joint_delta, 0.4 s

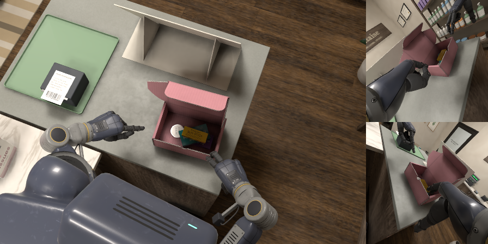R joints 43 -25 -36 123 32 -80 -66, 334 -52 986, 14 20 -97, 57 78 24, 96, tips 15 -12 123, 23 106 124, 6 106 126, -10 40 65, -22 39 59. L joints 39 -12 20 117 63 -101 -80, 311 273 995, 28 -20 -94, -75 57 -34, 0, tips 32 -78 94, 28 -106 124, 5 -40 64, -10 -38 59, -22 -38 55. Torso joints 724. Base. Camera 80 -52 2096, 30 15 -94, 46 -89 0

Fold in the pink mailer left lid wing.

R484513428490429526568500t500500500i500500500m500501500r500501501l500501500 L507553512440516497492500t500500500i500496498m500500500r500501500l500501500 B500500500
